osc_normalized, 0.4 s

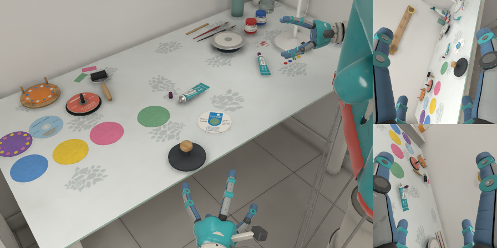R 211 -479 1062, 99 8 -10, 10 -96 27, 126, tips 0 -73 123, 72 0 123, 0 72 123, -72 0 123. L 352 97 1016, 1 -100 -7, -95 1 -31, 126, tips 0 73 123, 73 0 123, 0 -73 123, -73 0 123. Camera 311 591 1666, 15 -73 -67, -99 -16 -5

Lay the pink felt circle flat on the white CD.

[0.133, 0.038, -0.052, 0.060, 0.046, 0.028, -0.74, 0.000, 0.076, 0.000, -0.076, 0.000, 0.000, 0.000, -0.076, 0.000, 0.076, 0.000, 0.000, 0.000, 0.000, 0.000, 0.000, 0.000, 0.000, -1.00, 0.000, 0.000, 0.000, 0.000, 0.000, 0.000, 0.000, 0.000, 0.000, 0.000, 0.000, 0.000]
